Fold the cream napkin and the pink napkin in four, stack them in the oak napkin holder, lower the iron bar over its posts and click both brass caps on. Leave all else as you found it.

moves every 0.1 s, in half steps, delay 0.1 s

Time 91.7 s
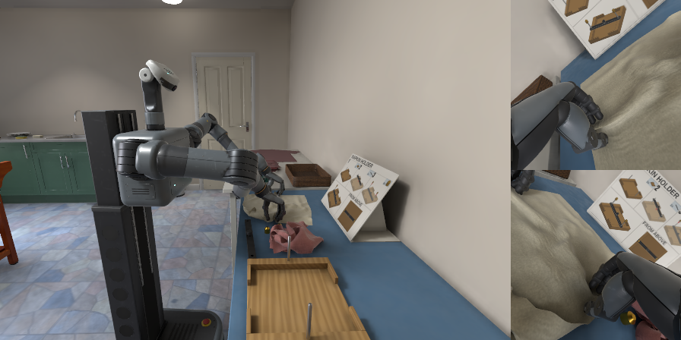C514 R521619508500600500598500522023t516520624i525560625m506559625r487554621e492538417 L530619584501600500400501499023t516483623i524444624m506442624r487446621e434519599

Ri499494500m500495500r500495500 Li500504500m500504500r500505500
Ri499494500m500495500 Li500505500m500505500r500505500
Ri499494500m500495500 Li500505500m500505500
Ri499494499m500495500 Li500505499m500505500
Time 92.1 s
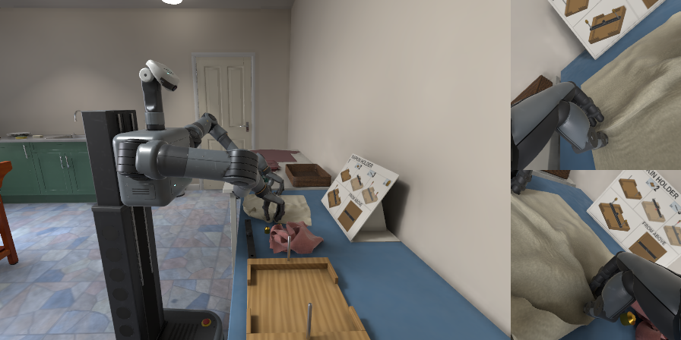C514 R522619508501600500598499522018t516518624i524554625m506553625r487549621e492538417 L530619584501600500400501499018t515483623i524449625m506448624r487451621e434519599

Rt501508500i500497499m500499500r500499500 Lt501493500i500502499m500501500
Rt502521497i499491497m500496498 Lt502480497i499507497m500502498
Rt503533491i499485493m500493496 Lt504468492i499513494m500505496
Rt504536487i499482491m500491495 Lt505462488i499516492m500508496
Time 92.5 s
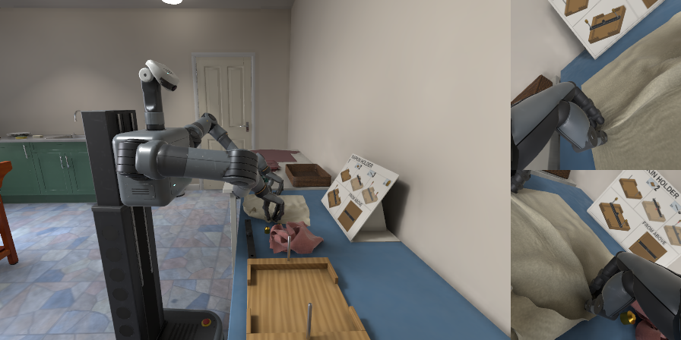C514 R521619507500600500598500522003t517528623i523546624m506549624r487548621e492538417 L530619584501600500400501499005t516475623i523455623m506452623r487453621e434519599

Rt504530488i499484492m500490496 Lt504471490i499514493m500508497
Li499515492
Rt504530488m500490495 Lt504471489m500508497
Rt504531488m500490495 Lt505470488
